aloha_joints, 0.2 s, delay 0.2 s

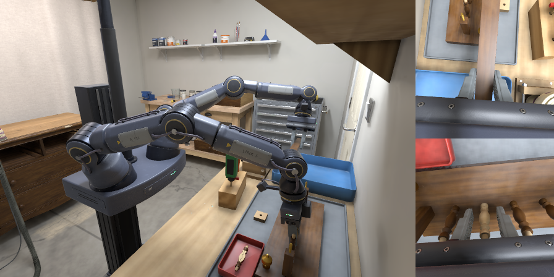R joints -17 79 -11 35 -12 63 19, 696 -40 62, 15 0 -99, 1 100 0, 38. L joints 17 59 0 30 9 94 73, 636 324 204, -1 -49 -87, -100 1 1, 25. Torso joints 581. Base. Camera 722 -597 542, -46 82 -33, 88 48 -1
[0.302, 1.028, 0.000, 0.523, 0.153, 1.645, 1.268, 0.23, -0.299, 1.384, -0.197, 0.611, -0.204, 1.100, 0.339, 0.35, 0.581, 0.000, 0.000, 0.000]

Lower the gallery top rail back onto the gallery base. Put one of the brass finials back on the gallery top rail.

[0.304, 1.026, 0.001, 0.524, 0.155, 1.645, 1.268, 0.09, -0.310, 1.351, -0.197, 0.617, -0.204, 1.127, 0.338, 0.35, 0.581, 0.000, 0.000, 0.000]
